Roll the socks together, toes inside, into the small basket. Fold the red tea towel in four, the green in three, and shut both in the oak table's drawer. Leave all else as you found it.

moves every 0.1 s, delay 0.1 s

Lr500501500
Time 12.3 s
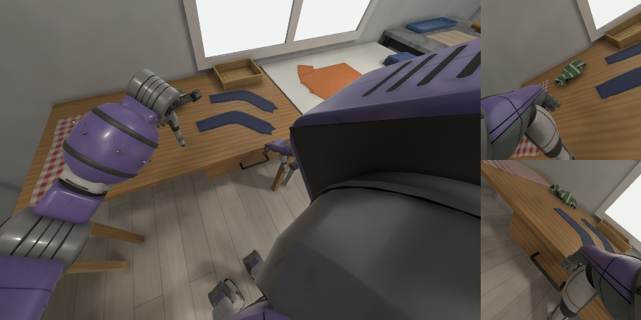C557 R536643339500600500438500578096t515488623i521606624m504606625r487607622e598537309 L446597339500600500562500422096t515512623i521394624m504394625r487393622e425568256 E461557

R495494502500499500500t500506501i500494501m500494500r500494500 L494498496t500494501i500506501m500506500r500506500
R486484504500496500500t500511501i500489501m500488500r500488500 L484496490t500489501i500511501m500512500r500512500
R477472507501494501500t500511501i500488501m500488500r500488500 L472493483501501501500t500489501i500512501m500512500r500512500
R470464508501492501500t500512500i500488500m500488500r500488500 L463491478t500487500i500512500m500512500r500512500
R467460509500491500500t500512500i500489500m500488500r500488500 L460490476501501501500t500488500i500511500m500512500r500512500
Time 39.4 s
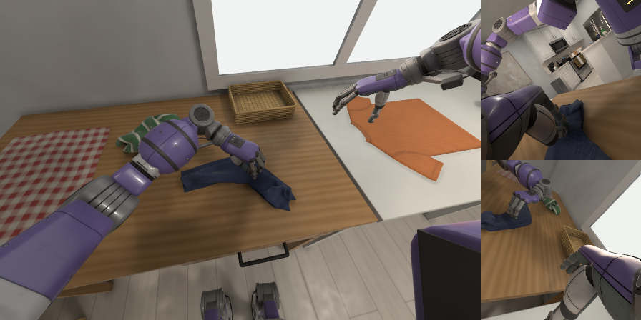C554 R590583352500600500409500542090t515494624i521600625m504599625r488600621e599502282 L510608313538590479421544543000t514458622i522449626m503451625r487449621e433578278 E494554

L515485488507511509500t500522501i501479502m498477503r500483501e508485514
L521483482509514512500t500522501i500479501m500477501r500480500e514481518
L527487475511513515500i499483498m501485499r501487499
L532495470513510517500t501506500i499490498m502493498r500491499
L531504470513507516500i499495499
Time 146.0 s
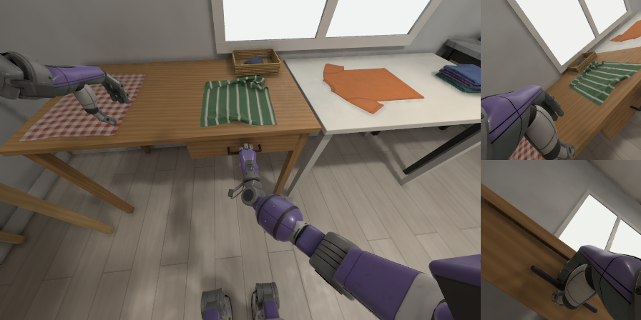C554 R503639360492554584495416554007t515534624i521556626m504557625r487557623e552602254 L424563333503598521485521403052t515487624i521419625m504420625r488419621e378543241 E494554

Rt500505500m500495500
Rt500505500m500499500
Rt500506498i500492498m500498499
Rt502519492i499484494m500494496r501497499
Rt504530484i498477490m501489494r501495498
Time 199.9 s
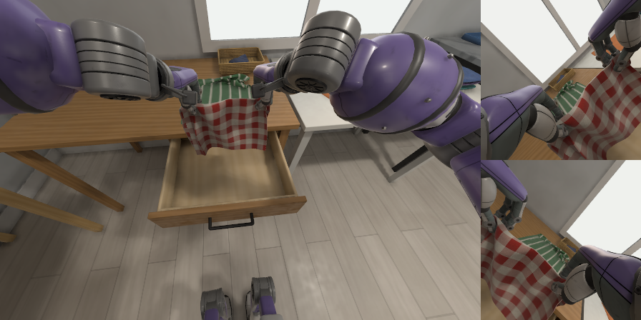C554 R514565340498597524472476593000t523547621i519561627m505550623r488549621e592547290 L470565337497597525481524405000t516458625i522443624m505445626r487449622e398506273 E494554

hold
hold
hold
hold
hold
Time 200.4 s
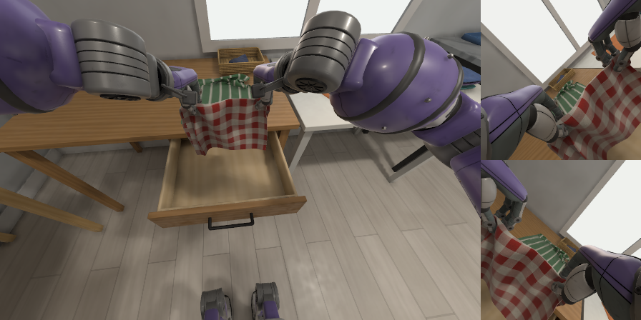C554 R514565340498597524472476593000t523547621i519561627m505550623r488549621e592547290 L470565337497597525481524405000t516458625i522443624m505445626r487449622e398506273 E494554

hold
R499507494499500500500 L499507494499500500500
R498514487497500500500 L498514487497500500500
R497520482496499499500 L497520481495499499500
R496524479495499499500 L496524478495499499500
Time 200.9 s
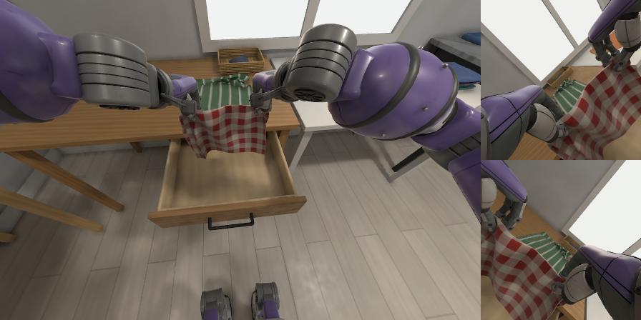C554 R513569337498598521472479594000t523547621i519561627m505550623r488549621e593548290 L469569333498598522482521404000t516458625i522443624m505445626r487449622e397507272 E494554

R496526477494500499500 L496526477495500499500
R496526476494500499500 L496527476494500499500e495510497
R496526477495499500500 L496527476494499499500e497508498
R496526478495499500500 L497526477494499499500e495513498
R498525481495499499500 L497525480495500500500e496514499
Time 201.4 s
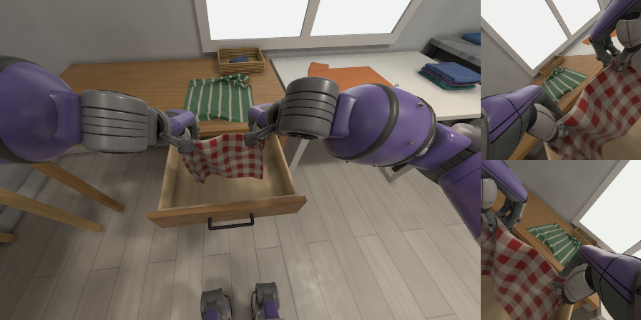C554 R511583324499599511470489595000t523547621i519561627m505550623r488549621e592554287 L467583320499599512483511402000t516458625i522443624m505445626r487449622e394513271 E494554

R498521485496500499500 L498522485496500500500e498512501
R499520488497500500500 L499520488496500500500e499509502
R499518491498500500500 L500518491
R500519493498500500500 L500518492498500500500
R500517494498500500500e502504495 L500517494498500499500
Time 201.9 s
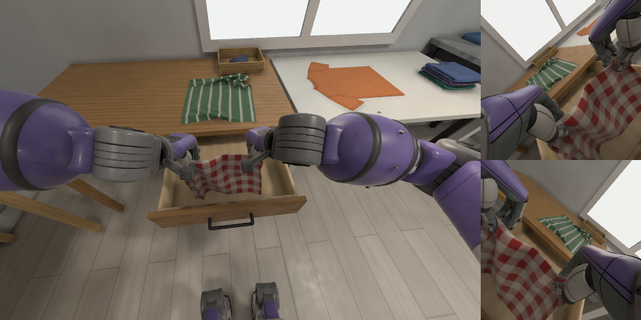C554 R510594316499600506470495595000t523547621i519561627m505550623r488549621e592560285 L467594312499600505483505402000t516458625i522443624m505445626r487449622e393519271 E494554

R501514496 L500514496
R501510497499500500500 L501510497499500500500
R500506498 L501506498
hold
R500500500
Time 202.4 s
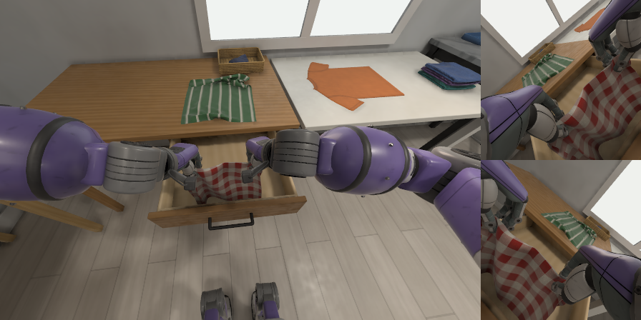C554 R510600315499600503470497595000t523547621i519561627m505550623r488549621e593563282 L467600310500600503483503401000t516458625i522443624m505445626r487449622e393524272 E494554

hold
hold
hold
hold
R500502504 L499502504
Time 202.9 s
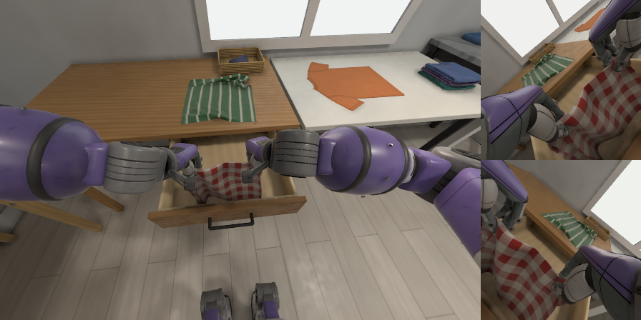C554 R510600315499600503470497595000t523547621i519561627m505550623r488549621e593563282 L467600310500600503483503401000t516458625i522443624m505445626r487449622e393524272 E494554

R500505508 L499504508
R499507512 L499507512
R499509515501500499500 L499509515501500500500
R499513519502500500500 L499512519502500500500e507505507
R498515521502500500500 L498515521502500500500e506505507
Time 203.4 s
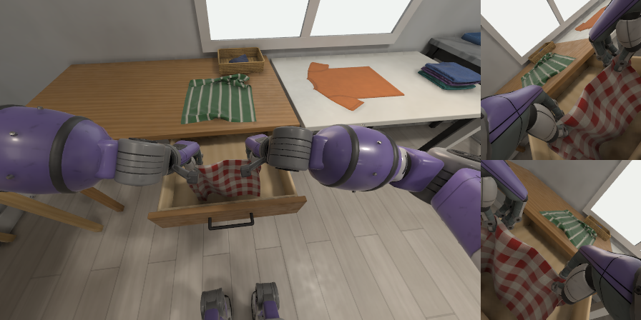C554 R510604320500600504470496595000t523547621i519561627m505550623r488549621e592563283 L466604316500600504483504401000t516458625i522443624m505445626r487450622e394526273 E494554

R498517522503500500500 L498517522503500500500
R497518521503500501500 L497518522503500500500
R497520521503500501500 L497519522503500500500
R498522521504500500500 L498522521503500500500
R499524521504500500500 L498525521504500500500e510516508
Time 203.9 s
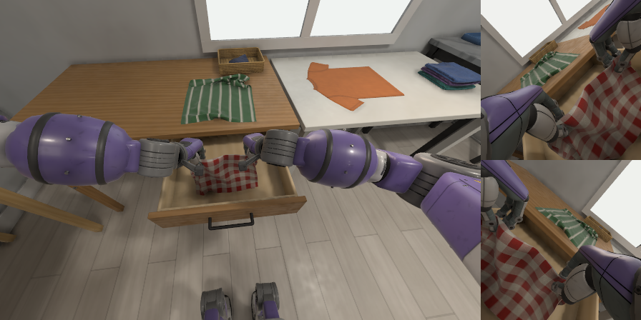C554 R509614333500600509470491595000t523547621i519561627m505550623r488549621e590567283 L465614329500600509483509402000t516458625i522443624m505445626r487449622e398531277 E494554

R498526521504500501500e492507501 L498526521504500501500
R498527521504500501500 L498528520504500501500
R498527521504500501500 L498527520504500500500
R498526519504500501500 L497526520504500500500
R498522517504500500500 L498522518504500500500
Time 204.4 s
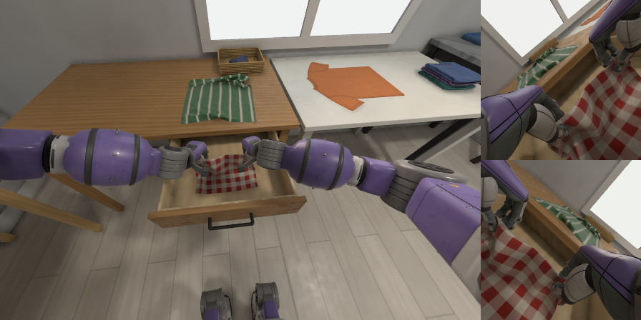C554 R508628344499599516470485594000t523547621i519561627m505550623r488549621e585571282 L464628340499599515483515403000t516458625i522443624m505445626r487449622e404541280 E494554

R498519516504500500500 L499519515504500500500
R498516513503500501500 L499516513503500500500e509513503
R499515513503500501500 L498515513503500500500e510512503
R499514512504500500500 L499514512504500500500e509512502
R499511510503500500500 L499512509e507511501
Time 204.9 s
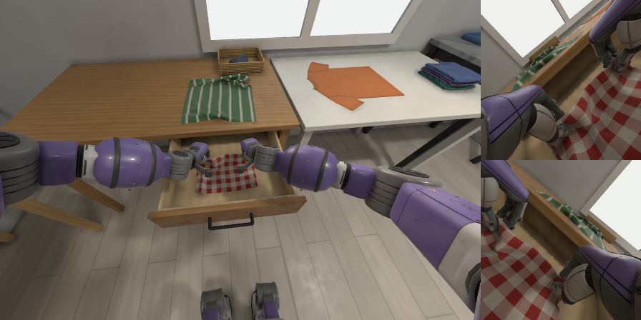C554 R507638353498598522470479593000t523547621i519561627m505550623r488549621e579576282 L463638349498598522483521404000t516458624i522443624m505445626r487449622e409550282 E494554

R499508506502500501500 L499508507502500501500
R500504504 L499503504
L500501501
hold
hold
hold
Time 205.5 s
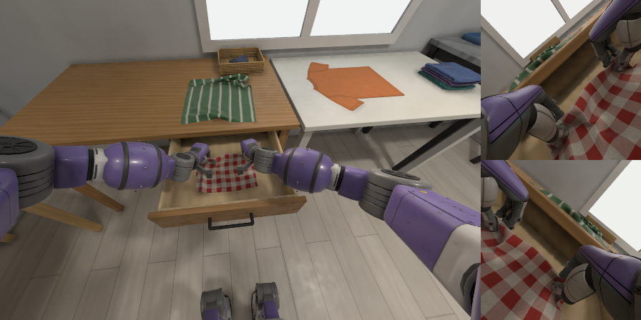C554 R507641355498597524470476592000t523547621i519561627m505550623r488549621e577578282 L463641351498597524483523404000t516458624i522443624m505445626r487449622e411553282 E494554

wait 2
Rt497522488i501475490m500495498r499501501 Lt504467482i498516493m500512493r500499500
R500499500t495506496i501488495m499506500r499510501 L500500501t501485492i499504498m499500497r499490501
Rt493481503i501511500m499518503r499520501 Lt500513500i499487501m500488499r500483501
R499499501500501500500t492469504i502515500m499524503r500523500 Lt500527501i500480501m500477500r500473500
R499499503t492466503i503520499m500520501r501521499 L500499502501499500500t500531501i500479501m501477500r501480499
R499499505501500500500t497480501i502512499m500514500 L500498505502499500500t499520500i500488500m500486500
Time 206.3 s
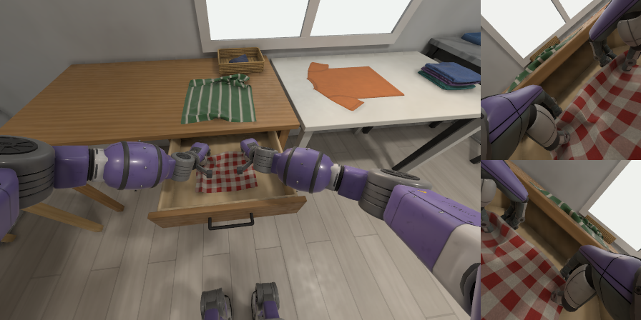C554 R507640355498597524471476593028t516527624i519571626m504569626r487569622e577578282 L463641351498597524483523404029t516473625i521428625m504430626r487428622e411553282 E494554

R499499506502500500500t499494500i502505499 L499499506502500500500t500506500i500496500
R499498506503500500500m500503500 L499499505502500500500
R499497505 L499497505502500500500t500499500i500501500m500501500
R500493504502500500500 L500493504502500500500
R501482499500500500500e508491504 L500481500500500500500
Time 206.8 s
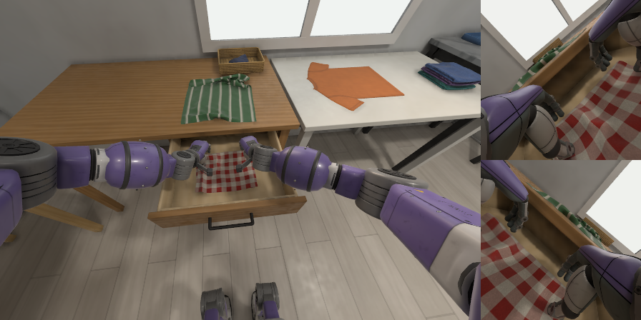C554 R506639358498596528470473592049t515515625i521579625m504578625r488578621e575578283 L463639354497596528484527405049t515485625i521421625m504421625r488421621e412554282 E494554

R502470494498500500500e513484507 L500470494498500500500
R504463492496500500500 L497464492497500500500
R507462493496500500500 L492463491496499499500e484467497
R515463497495501499500 L482463492495498499500e481463493
R523462500494501499500 L473461494494498499500
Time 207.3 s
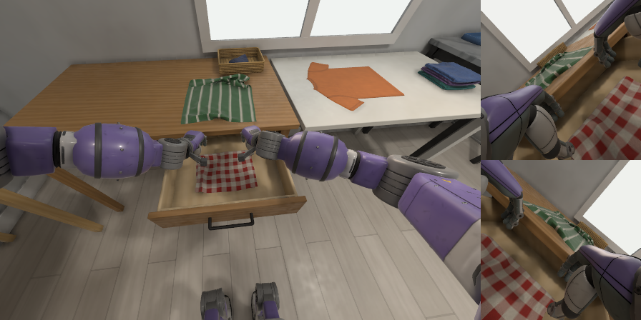C554 R509622355498597523471477593049t515515625i521579625m504578625r488579621e582571285 L460622351498597524485523404048t515485624i521422625m504422625r488421621e405542281 E494554

R527462501493501500500 L467462495493498499500
R529462502493501500500 L464462496493497499500
R529463503493501499500 L464463496493497499500e479473477
R528465503494501499500 L467465496493497499500e481481477
R522471502495501500500e514478499 L473471497495497499500e485488479
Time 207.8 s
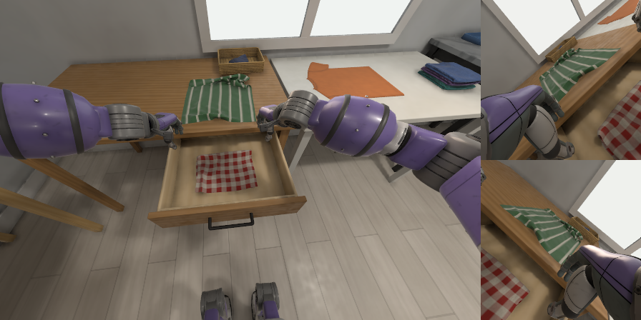C554 R524602356499599512472489595049t515515625i521579625m504578625r488579621e593557285 L442602348499599512490512401048t515485624i521422625m504422625r488421621e393524272 E494554

R516479501496501500500 L480479497496498499500
R508489501 L489489499
R503498501
hold
R500500500
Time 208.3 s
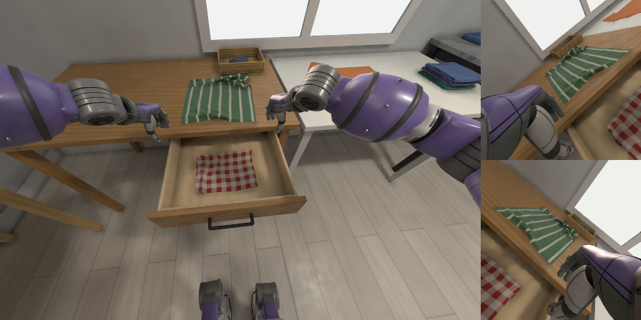C554 R530594356499600507474493596049t515515625i521579625m504578625r488579621e598550285 L435594347500600507492507401048t515485624i521422625m504422625r488421621e388520265 E494554

B501500500
B508500500
B521501500
B535503500
B547504501
B555505501
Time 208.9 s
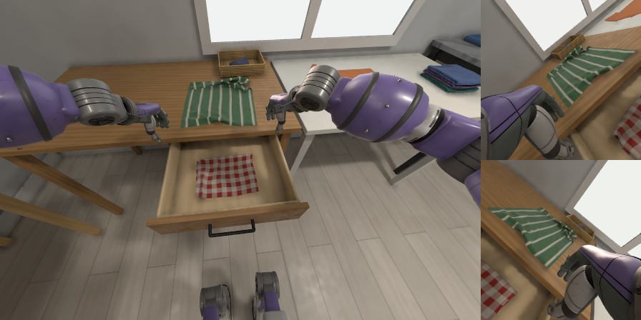C554 R529594356499600508474492596049t515515625i521579625m504578625r488579621e598550285 L435594347500600508493508401048t515485624i521422625m504422625r488421621e388520266 E494554

B559505501
B557505500
B552504500
B543504500
B529503500
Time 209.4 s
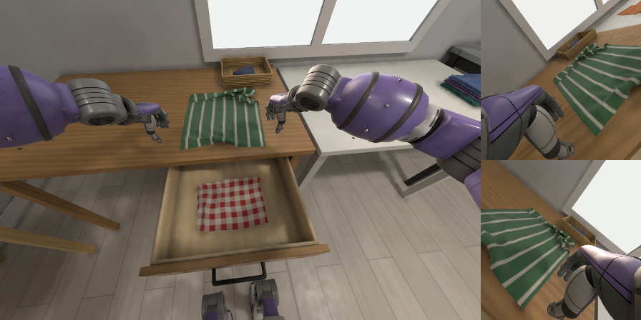C554 R530594356499600507474493596049t515515625i521579625m504578625r488579621e598550284 L435595347500600507492507401048t515485624i521422625m504422625r488421621e388520265 E494554

B516501500
R500498498500500500500
hold
hold
hold
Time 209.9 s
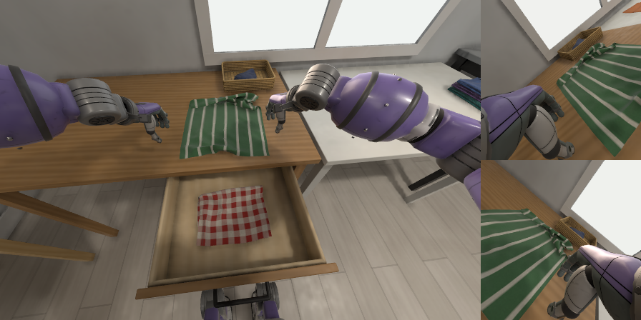C554 R529594356499600507474493596049t515515625i521579625m504578625r488579621e598550285 L435594347500600507492507401048t515485624i521422625m504422625r488421621e388520265 E494554

hold
hold
hold
R496503508499501500500t500497500i500503500m500503500r500503500 L505503511499500500500t500503500i500497500m500496500r500496500
R491506518498502500500t500493500i500507500m500507500r500507500 L510506523498501500500t500507500i500493500m500493500r500493500
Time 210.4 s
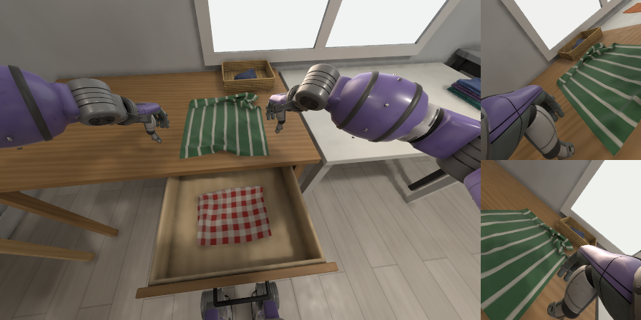C554 R529594356499600507474493596049t515515625i521579625m504578625r488579621e598550285 L435594347500600507493507401048t515485624i521422625m504422625r488421621e388520265 E494554

R488509526498503500500 L516509534498501500500
R486511530498504500500 L518510541498501500500
R485512532498504500500 L520511543497501500500e539507537
R485513530498504500500 L520512542498501500500e540510533
R488515525498503499500 L516514534499501500500e534515525
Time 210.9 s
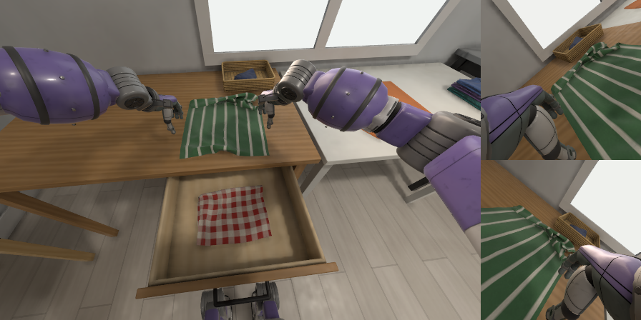C554 R523599370500600502479498598062t515508625i521585625m504585625r488585621e585553293 L443599365500600502491502400061t515491624i521415625m504415625r488415621e403522281 E494554

R490516520499502499500 L511516525499501500500e528516518
R494518512500501500500 L506519515
R498521505 L502522506
R500518502 L500518502
R499514500 L500513500
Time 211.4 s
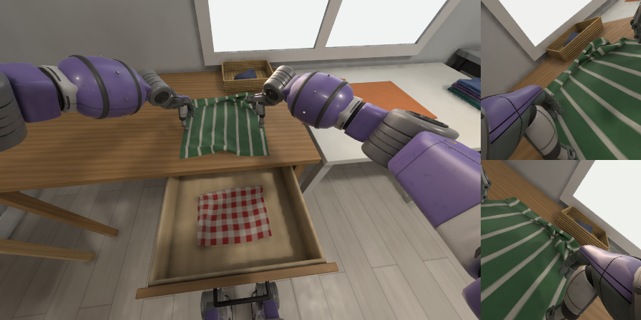C554 R519609378500600500482500598062t515508625i521586625m504585625r488585621e573555298 L449609376500600500489500401062t515492624i521415625m504415625r488414621e417530290 E494554

R500509500 L500508500
R500506500 L500506500
L500504500
hold
Rm500501500
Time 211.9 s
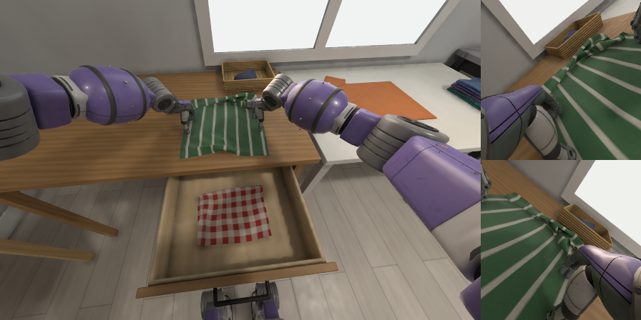C554 R519612379500600500482500598062t514508625i521586625m504585625r488585621e572557298 L449612377500600501490501401062t515492624i521415625m504416625r488414621e418533291 E494554

Lt500499500m500499501
Rt501503500i500497500m500498501r500497500 Lt500495500i500503500m500502500r500503500
Rt501504500i500495500m500495501r500495500 Lt500493500i500505500m500505500r500505500
Ri500495500r500495500 Lt500494500i500505500r500505500
Rt500504500i500495500m500495500r500495500 Li500505500m500505500r500505500
R501504499499501500500t500504500i500495500m500495500r500495500 Lt500495500i500505500m500504500r500505500
Rt500505500i500495500m500495500r500495500 Lt500495500i500505500m500505500r500505500
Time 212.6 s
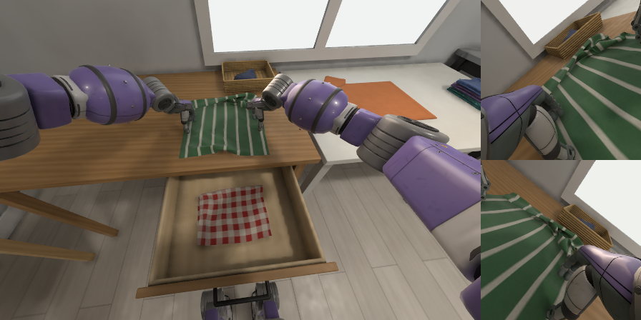C554 R519612379500600501482499598055t515510625i521580625m504581625r488579621e572557298 L449612377500600500490500401054t515489624i521420625m504420625r488420621e418533291 E494554

Ri500495500m500495500r500495500 Lt500495500i500505500r500505500
Rt500505500i500495500m500495500r500495500 Lt501495500i500505500m500504500r500505500
Rt500505500i500495500m500495500r500495500 Lt501495500i500505500m500504500r500505500
Ri500495500m500495500r500495500 Lt501495500i500505500m500504500r500505500
Rt501505500i500495500m500495500r500495500 Lt500495500i500505500m500504500r500505500
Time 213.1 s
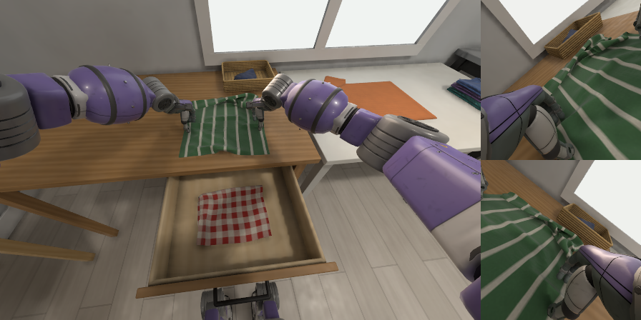C554 R519612379500600500483500599044t514514625i521572625m504574625r488572621e572557298 L449612377500600500490500401045t515486624i521426625m504426625r488428621e418533291 E494554

Rt501506500i500495500m500495500r500495500 Lt500495500i500505500m500504500r500505500
Rt501506500i500495500m500495500r500495500 Lt500495500i500505500m500504500r500505500
Rt500506500i500495500m500495500r500495500 Lt501494500i500505500m500504500r500505500
Rt500507500i500495500m500495500r500495500 Li500506500m500504500r500505500
Rt500507500i500495500m500495500r500495500 Lt501494500i500506500m500504500r500505500
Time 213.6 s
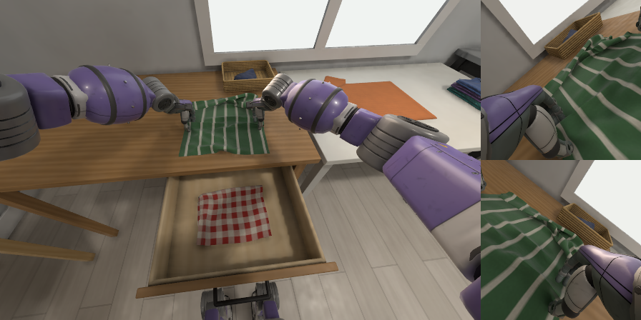C554 R519612379500600500483500599033t515518625i521565625m504566625r488564621e572557298 L449612377500600501490501401034t515482624i521432626m504432625r488436621e418533291 E494554

Rt501507500i500495500m500495500r500495500 Lt500494500i500506500m500504501r500505500
Rt501508500i500495500m500495500r500495500 Lt500494500i500506500m500504501r500505500
Rt501508499i500494500m500495500r500495500 Lt500494500i500507500m500505500r500505500
Rt500509499i500494500m500495500r500495500 Lt500494500i500507500m500506500r500505500
Rt500508500i500494500m500495500r500495500 Lt500494500i500507500m500506500r500505500
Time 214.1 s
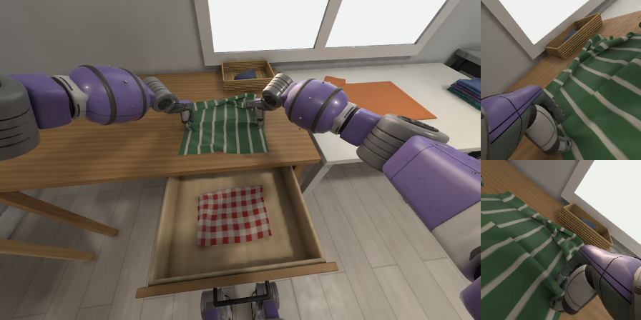C554 R519612379500600500483500599018t515525625i521557626m504559625r488556622e572557298 L449612377500600501490501401021t515476625i521440626m504439625r488443622e418533291 E494554

Rt500506500i500494500m500495500r500495500 Lt500493500i500508499m500505500r500505500
Rt500506500i500494499m500495500r500495500 Lt500493500i500508499m500506500r500505500
Rt501507499i499493498m500495500r500495500 Lt500493500i500508499m500506500r500505500
Rt501507500m500495500r500496500 Lt500493500m500506500r500505500
Rt501507500m500495500 Lt500492499m500506499r500503500
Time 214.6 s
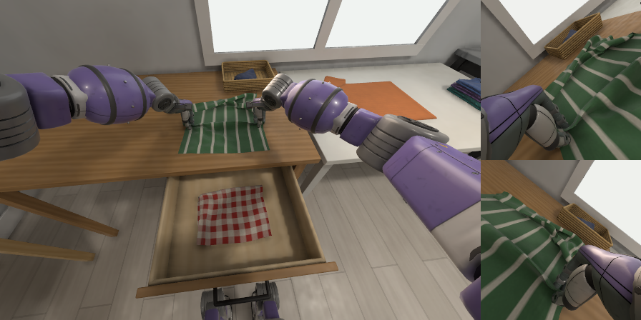C554 R519612379500600500483500599004t515532625i521550625m504552625r488549622e572557298 L449612377500600501490501401005t515469625i521451625m504447626r488451622e418533291 E494554

Rt501509498m500498499 Lt501494499i500499500m500502499
Rt502524491i499487494m500493496 Lt502480494i499508497m500505497
Rt504536483i498479490m501489494 Lt504467487i498516493m501509495
Rt505538481i497477489m501488494 Lt505460480i497521489m501512493
Ri495478489
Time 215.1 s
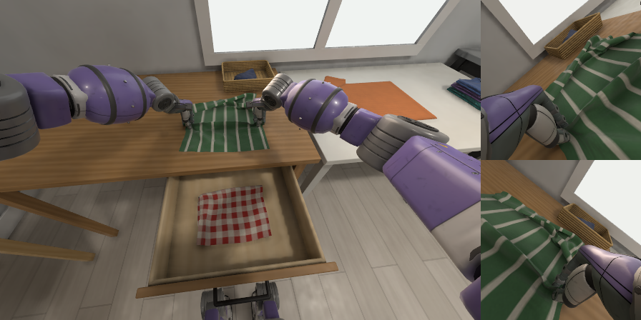C554 R519612379500600500483500599000t515535625i522549625m504550625r488547622e572557298 L449612377500600500490500401001t515466625i521451625m504449626r488453622e418533291 E494554

Li497521489
Lt505462481i497521489
Lm503512494
R501505500 Li497522489
R501504500i497478488 L499503500
R501497500500500500500 L499496500500500500500t505462481m503512494
R501487500501500500500 L499488500501500500500t505461481m504513494
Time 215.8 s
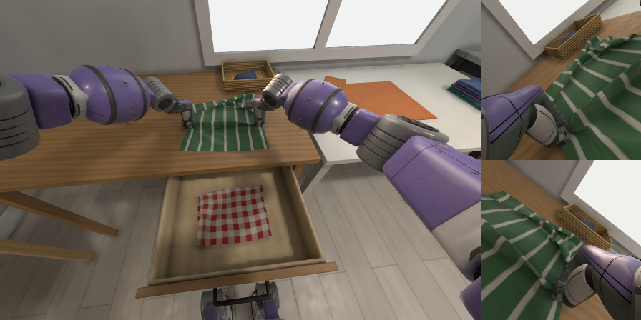C554 R519612379500600500483500599000t516535625i521548625m508550626r488547622e572557298 L449612377500600501489501401000t515465625i521451625m502449625r488453622e418533291 E494554

R500476500503500500500e508488502 L499477499502500500500i497522488
R500470499503500500500t504538481 L500470499503500500500t505461480
R500473499502500500500 L500473499503500500500i497523488e494481497
R500481500501500500500 L501481500
R500491500501500500500 L500491500
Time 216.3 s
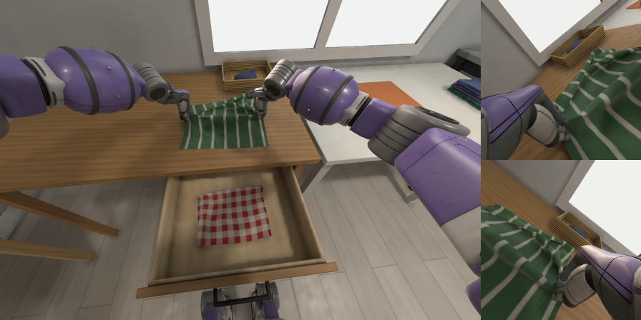C554 R519601379500600504483496598000t516536625i521549625m508550626r488547622e575553298 L449601376500600505489505401000t515465625i522451625m501450626r488453622e414525289 E494554

R500497500 Lt505460480
hold
L500500500
R500498500 L500498500501500500500
R500488501502499500500 L501488500503500501500
R500476502505499500500 L501476499505499501500
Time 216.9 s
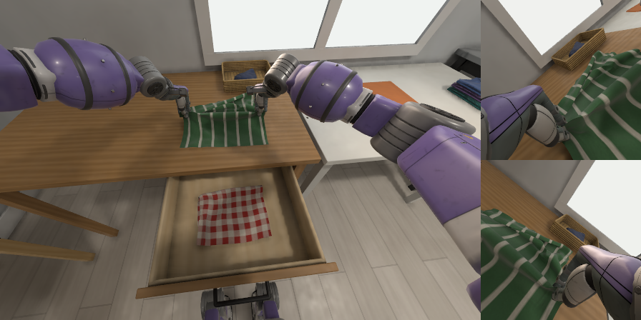C554 R519598378500600505483495598000t516536625i521549625m508550626r488547622e576552298 L449598376500600505489505401000t515465625i521451625m502450626r488453622e413524288 E494554

R501463503508498501500 L502463499507499501500
R501455503509498501500 L502455499509499500500
R501452504509498501500e510483500 L502452499510498500500e490477489
R500453504509498501500m497487493e508482501 L502453498509498501500e492477489
R501453503510498501500e508484500 L503453498509498501500e492480489
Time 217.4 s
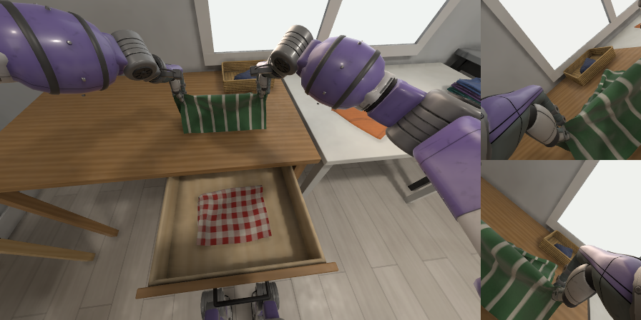C554 R519578381499598519480481596000t516536625i521549625m508550626r488547622e580545298 L450578376499598519492519402000t515465625i521451625m502450626r488453622e408514283 E494554

R501453501510498501500e508485499 L503453496510498501500e491483488
R501456496509498501500 L502456492509499501500e491483487
R502460491508499500500i497477488 L502460489508499501500e490486486
R502462487508499500500 L502463486508499500500e490486485
R503467484507500501500 L502467483507500500500
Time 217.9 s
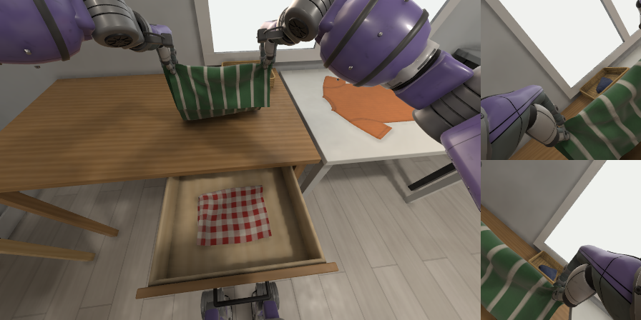C554 R519553380497593536477465591000t516536625i521549625m506551626r488547622e585537297 L451553374496593536494536407000t515465625i521451625m502450626r488453622e403505276 E494554

R503467482507500501500 L502467481507500501500
R502469480506500501500 L502468480506500501500
R502469480506500501500 L502470480506500501500
R503470481506500500500 L502470480506500501500e489499487
R502476484505500500500 L502476484505500500500
